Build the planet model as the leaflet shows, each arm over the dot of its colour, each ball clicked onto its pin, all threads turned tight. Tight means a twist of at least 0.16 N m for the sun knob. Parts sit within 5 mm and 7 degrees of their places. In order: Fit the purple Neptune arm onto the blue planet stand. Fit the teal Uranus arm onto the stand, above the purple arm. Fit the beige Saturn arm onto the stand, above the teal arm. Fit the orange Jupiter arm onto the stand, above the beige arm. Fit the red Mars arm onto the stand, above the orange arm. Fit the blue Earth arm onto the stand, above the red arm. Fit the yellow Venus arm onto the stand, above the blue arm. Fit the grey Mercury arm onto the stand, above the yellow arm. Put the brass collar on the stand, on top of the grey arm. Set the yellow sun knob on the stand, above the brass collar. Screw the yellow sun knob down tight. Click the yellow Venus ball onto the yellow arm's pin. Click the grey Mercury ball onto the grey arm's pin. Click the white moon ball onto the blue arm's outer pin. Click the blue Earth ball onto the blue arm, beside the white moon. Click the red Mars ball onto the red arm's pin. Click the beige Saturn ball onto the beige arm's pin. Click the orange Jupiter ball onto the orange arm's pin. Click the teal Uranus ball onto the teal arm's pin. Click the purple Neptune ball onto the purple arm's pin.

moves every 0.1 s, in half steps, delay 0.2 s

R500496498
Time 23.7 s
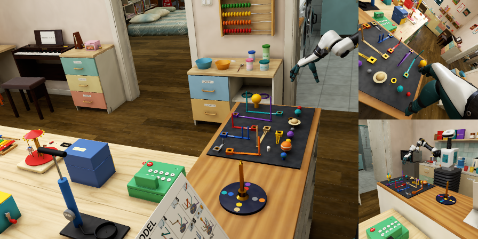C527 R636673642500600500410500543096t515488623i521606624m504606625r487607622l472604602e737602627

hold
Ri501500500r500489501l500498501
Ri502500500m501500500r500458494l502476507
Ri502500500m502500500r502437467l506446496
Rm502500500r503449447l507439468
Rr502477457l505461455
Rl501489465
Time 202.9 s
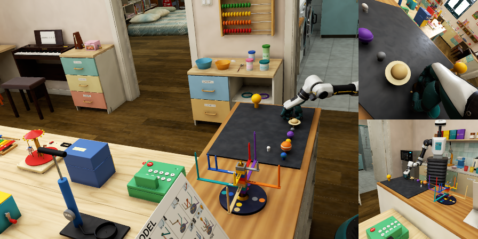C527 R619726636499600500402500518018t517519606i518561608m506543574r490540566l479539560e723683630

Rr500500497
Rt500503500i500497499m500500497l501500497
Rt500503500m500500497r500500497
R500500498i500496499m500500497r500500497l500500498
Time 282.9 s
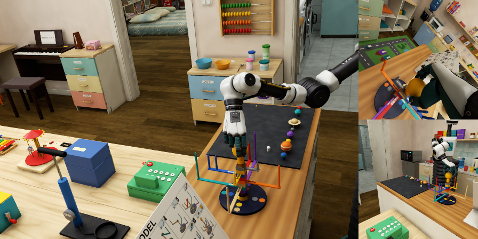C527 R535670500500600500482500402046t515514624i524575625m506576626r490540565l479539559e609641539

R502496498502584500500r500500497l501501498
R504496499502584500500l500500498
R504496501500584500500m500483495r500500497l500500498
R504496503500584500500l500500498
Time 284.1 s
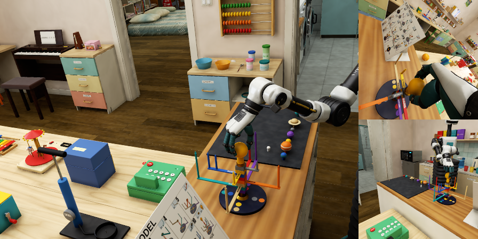C527 R534670499499600498407499462044t517516624i524574626m507577626r490541557l479540552e625658528

R504496499500502500500t505527494i498484496r500502499l500501500
R504496501500504500500
R504496501500506500500
R504496501500512500500
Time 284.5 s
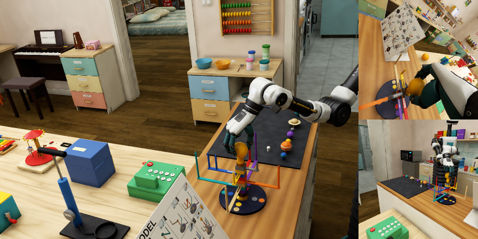C527 R534670499499600499407499464044t515516624i524574626m506577626r490543556l478542551e625658528

R504496501502526500500
R504496501502542498500
R504496501502560498500
R503496505500566500500t513527494
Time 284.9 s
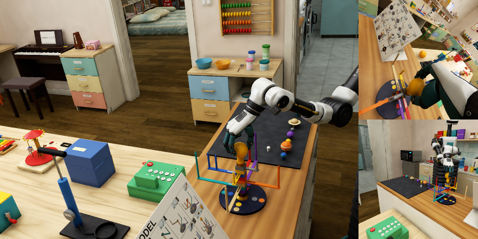C527 R535670499499600499403499474044t511516624i525573625m507577626r490543556l478542551e626657526

R504496501500482500500t518528494i496487497m498479494
Rt522528494m497478493
R506496501
Rt512528493
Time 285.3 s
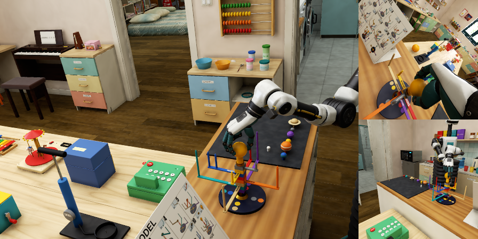C527 R534669499499600499401499484044t512516624i524572625m506578626r490543556l478542551e627656523

hold
Rt507517497i498491498m500488497
R507496497t502503500i500499500m500498500
R507494497t501498500i500502500m500502500
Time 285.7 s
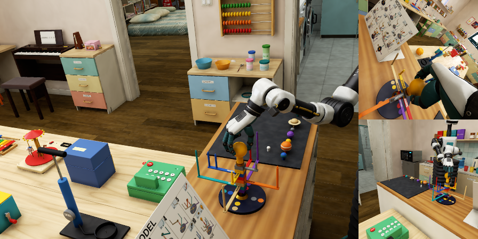C527 R534669499499600499402499480044t514516624i524573626m505577626r490543556l478542551e626657525

Rt501496500i500504500m500503500
R505494497t501493500i500509500m500506500r500499501l500499501
R502494498t500490500i500515499m500511499r500499502l500500503
R502490498t500493500i500511500m501509499r500498506l500499504
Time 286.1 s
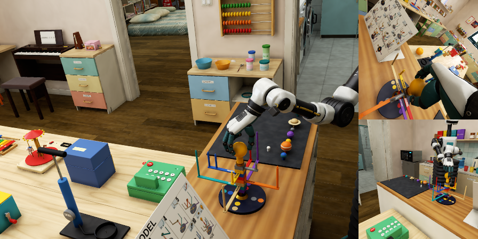C527 R535669499500600499402499481051t514513624i524577626m506581626r490543556l478542551e626657524

R502480500i500505500m501503499r500499504l501498506
R502466500r500498506
R502450502500502500500t501500500i500499500m500498500r500499505l501500502
R498444512500506500500l500500502
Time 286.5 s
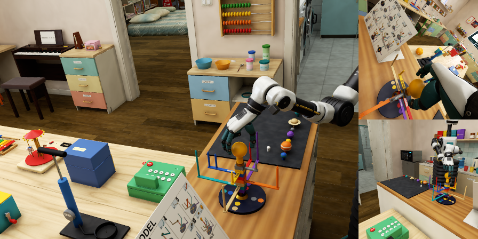C527 R535667499500600499402500481069t514505624i524589626m506590625r490541561l478540556e626656524

R492456535500516500500m500499500r500500502
R490476563502528500500r500500501
R498498591502538500500l501499501
R513512606500544500500
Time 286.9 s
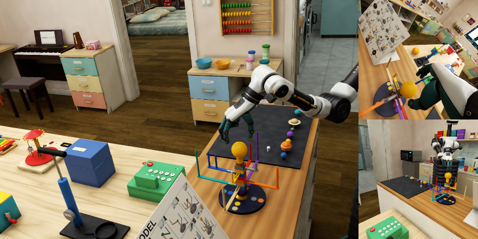C527 R533658506500600499400500492068t515505624i524588626m507588625r490540566l478540559e622652526

R535524608500544500500
R554530605502542500500
R569534600502538498500
R576536593502534498500
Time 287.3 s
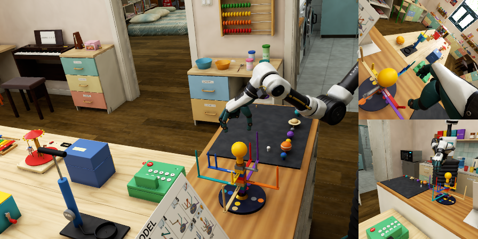C527 R537662525499600499402499518068t515505624i524588626m507588625r490540566l479539560e623659533

R581538588500532498500
R586538583500530498500
R589540579500526498500
R592544576502524498500
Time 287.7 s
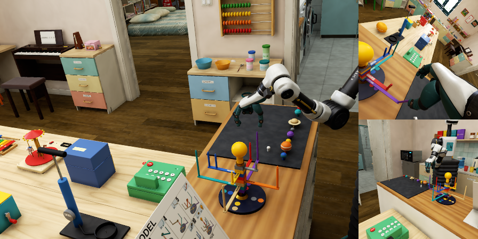C527 R552669543499600499409500541068t515505624i524588626m507588625r490540566l479539560e632671545

R595546572502524498500
R595548570500522498500
R596550566500520498500
R592554564500520498500
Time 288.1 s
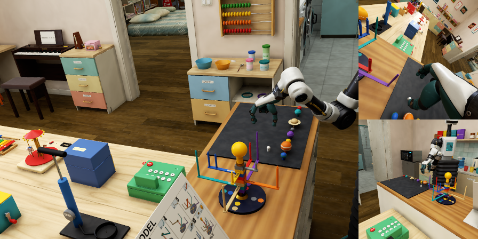C527 R570679559499600500417499556068t515505624i524588626m507588625r490540566l479539560e647681560

R591560559500518498500
R586568554500516498500
R575570544500514500500
R559572533500512500500
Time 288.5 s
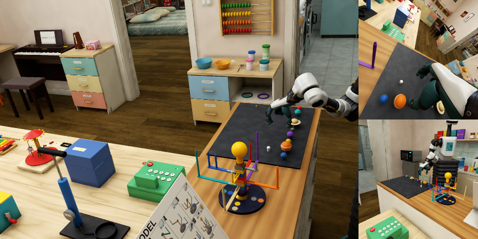C527 R591692573500600500426500567068t515505624i524588626m507588625r490540566l479539560e672685585

R541566522502508498500
R522554512
R509538504500502500500
R502522500
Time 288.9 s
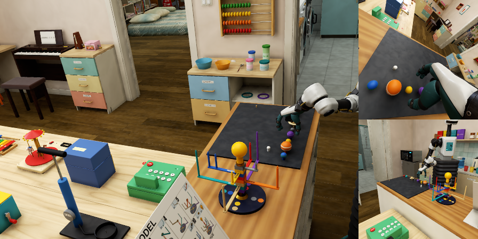C527 R600705578500600500430500572068t515505624i524588626m507588625r490540566l479539560e685682592

R500508498
hold
hold
hold
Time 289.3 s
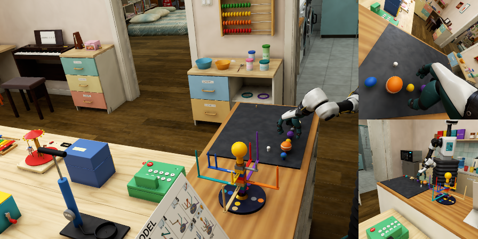C527 R601709579500600500431500572068t515505624i524588626m507588625r490540566l479539560e689682593

R499498496
R497498495
R495498495
hold
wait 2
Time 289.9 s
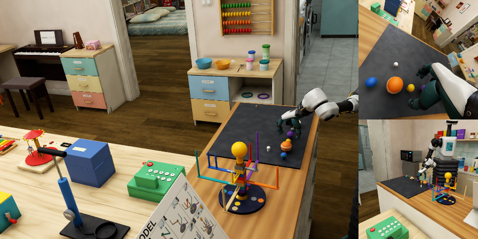C527 R600709579500600500431500572068t515505624i524588626m507588625r490540566l479539560e689682592

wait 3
R498510498t500505500i500496500m500495500
R498522500
R498532502502498498500t500505500i500496500m500495500
R498532502t500505500i500495500m500495500
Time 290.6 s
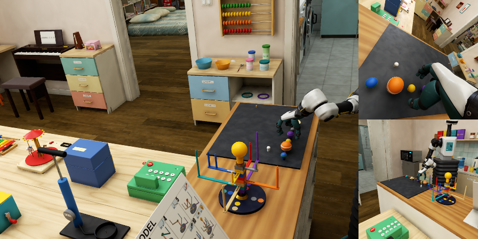C527 R600711579500600500431500572063t515507624i524586626m507586625r490540566l479539560e689682592

R498526500t500505500m500495500
R500516500i500495500m500495500
R500508498t500504500i500495500m500495500
Rt500504500i500495500m500495500
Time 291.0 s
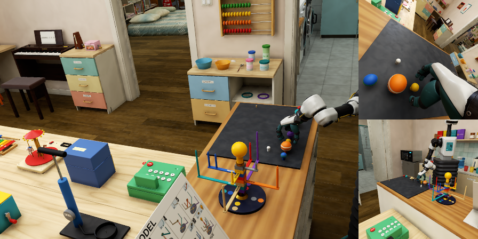C527 R600717579501600501430500571050t515514624i524580626m506579625r490540566l479539560e691682591

Rt500504500i500494500m500495500
Rt500504500i500494500m500495500
Rt500504500i500494500m500495500
Rt500504500i500494500m500495500
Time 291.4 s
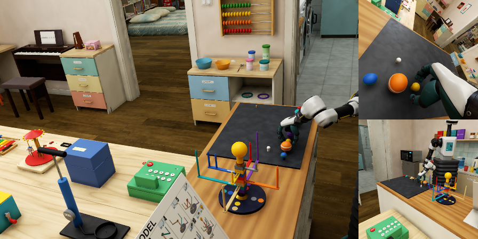C527 R600718579500600501430500571041t515518624i524574626m506573625r490540566l479539560e691682591

Rt500504500i500494500m500495500
Rt500504500i500494500m500495500
Rt499504500i500494500m500495500
Rt499505500i500494500m500495500
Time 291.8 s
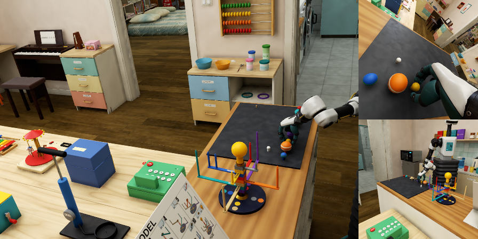C527 R600718579500600501430500571029t516522624i524566626m506567625r490540566l479539560e691682591

Rt500505500i500494500m500495500
Rt500505500i500494500m500495500
Rt501500500i500498500m500494500
Rt501509498i499495498m500496498
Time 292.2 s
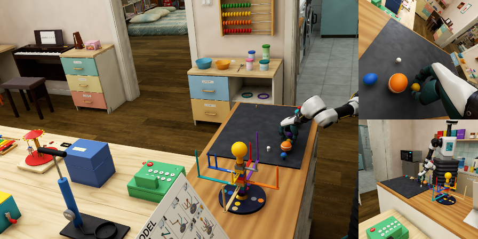C527 R600718579500600501430500571019t515527625i524560626m506561626r490540566l479539560e691682591

Rt502519494i498490496m499493496r500500497l500500498
R500490498t502524492i497489495m499492495l501500497
R498476498t501520493i498490496m499493496r500500497
R495450493500498500500t501520494i498489496m500491496r500500497l501501497
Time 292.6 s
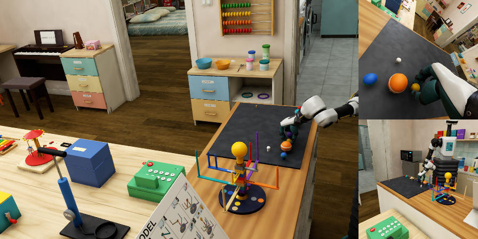C527 R600718579500600501430500571016t515528624i524558626m506559625r490540564l479539558e691682591

R488426488500496500500i498488496r500500497
R472408475500492500500r500500497l500500498
R454400461500488500500r500500497l500500498
R439404446500482500500t503521494m499490496l500500498
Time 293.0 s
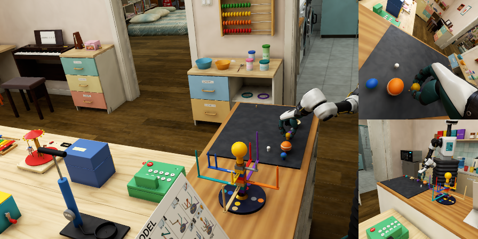C527 R597704577500600500428500569015t514529624i524558626m506560625r490540561l479540555e684683591

R428412436500478500500r500501497l500501498
R424422429500476500500l500501498
R422428425500476500500i497488496
R421432422500474500500
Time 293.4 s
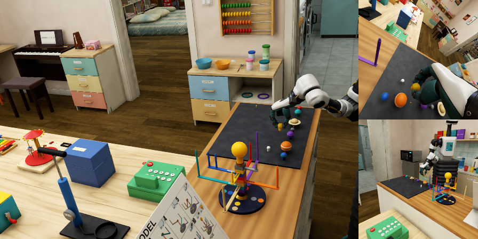C527 R583687566500600500419500559015t515529624i524559626m506560625r490541557l479540552e664686575

R421436420500470500500r499502499l500501499
R421440418500468500500
R422442415500468502500t502522493i498487495m500489495
R422446413500468502500t502525491i497485494m500488494
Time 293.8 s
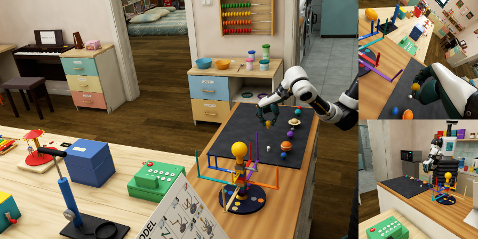C527 R569676553501600500410500544015t515529624i524559626m506559625r490542556l478541551e649682559

R425448411500466502500t503527490m500487494
R427450409500466502500i497485494
R429452408498464502500
R433454402498460502500
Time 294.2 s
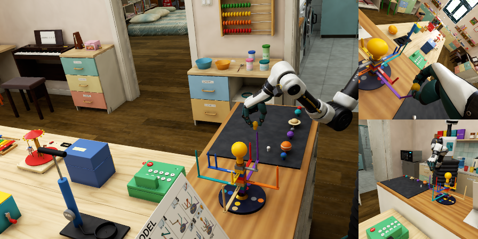C527 R551664533501600501402500519015t515529624i524559626m507560625r490542556l478542551e631669540

R435456401500458502500
R440460395500456502500
R445464392498454502500
R451472389498452502500
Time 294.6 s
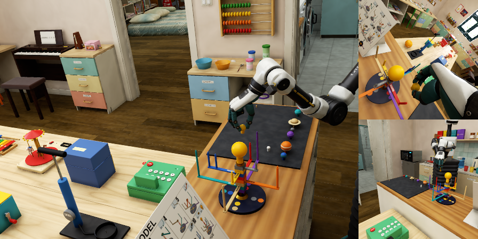C527 R538657516501600501400501494014t515529624i525558626m507560625r490542556l478542551e624659532

R457478388498450502500
R472494397498452502500
R484510412498458502500
R493534438498470502500
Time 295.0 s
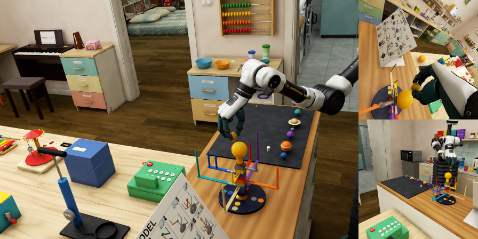C527 R527652494501600501408501461014t515529624i525558626m507560625r490542556l478542551e616643524

R499552461498482500500
R501564484498492500500
R503564494t503521493i497488495m499489495r500501499
R502552500t503519494i497489496m499490496
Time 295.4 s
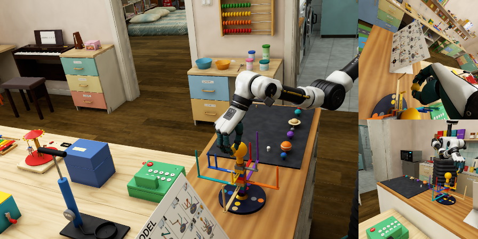C527 R525659482501600500417501444014t515529624i525558626m507560625r490542556l478542551e615636521

R504534501
R504514501
R504502499
hold
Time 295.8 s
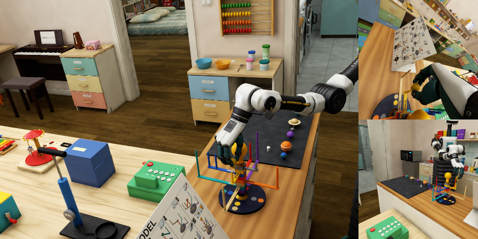C527 R525669482501600499417500443015t515529624i525559626m507560626r490543555l478542551e617640522

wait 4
R506496501
hold
R506496501
hold
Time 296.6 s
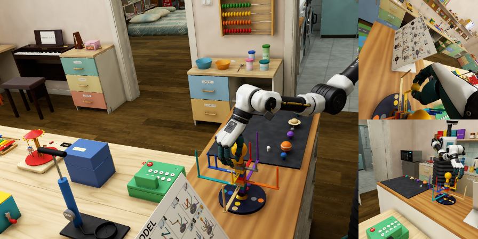C527 R525669482501600499417500444015t515529624i525559626m507560626r490543555l478542551e617641522

hold
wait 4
R500500502502498500500
R495504503
R493510505502500500500
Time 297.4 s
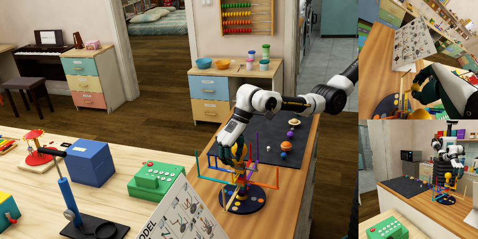C527 R526669483501600500418500443015t515529624i525559626m507560626r490543555l478542551e617641522

R495514503502500500500
R500518502
R502516500502500500500
R504514499
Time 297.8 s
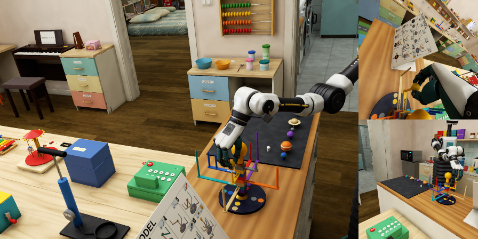C527 R524673484501600501418501443015t515529624i525559626m507560626r490543555l478542551e616641522

R504508499
hold
hold
hold
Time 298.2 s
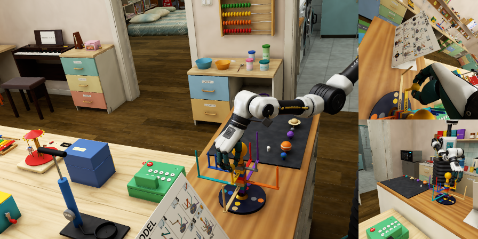C527 R524675484501600502418502443015t515529624i525559626m507560626r490543555l478542551e616641522

R503502496502500498500
R503506496506500499500
R503510494507498497500
R503516496507498497500t503520494i497488496m499489495
R503520496t503523493i497486495m499488494
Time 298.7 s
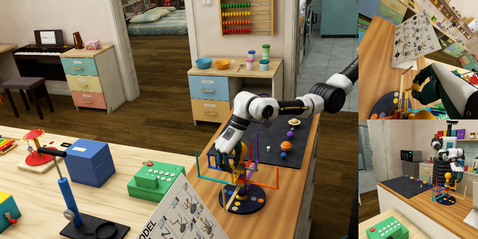C527 R524676483501600503418503443015t515529624i525559626m507560626r490543555l478542551e616640522

R502526498502500498500t504526491i497485494m499487493
R502528498503500496500t504527490
R502530498
R504530499m498489495
